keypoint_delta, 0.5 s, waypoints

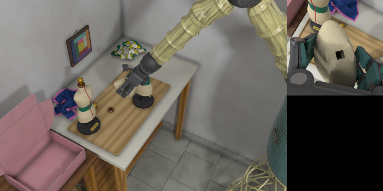R -72 1003 1029, -52 83 19, 36 1 93, 80. Base. Camera 1276, 1 72 70, 100 -1 0

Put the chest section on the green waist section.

R538393589515501605578501515 B500500500
